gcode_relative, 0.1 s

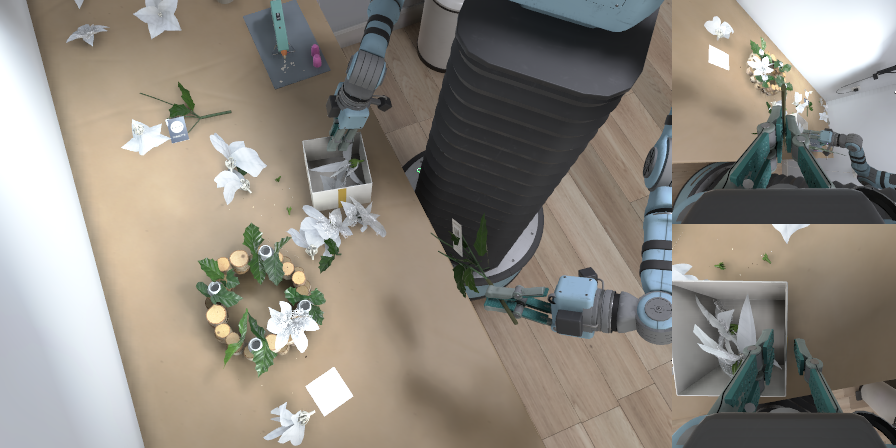R 242 -338 92, 14 -21 -97, -84 -55 0, 26. L 529 66 297, 9 -90 -44, -42 -43 80, 2. Camera 869 -63 1230, -35 -16 -92, -39 92 -1

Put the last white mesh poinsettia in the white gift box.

T1 G91 G1 X0.0 Y0.0 Z0.0 A0.0 B0.0 C0.0 S26.0
T2 G91 G1 X0.0 Y0.0 Z0.0 A0.0 B0.0 C0.0 S0.4
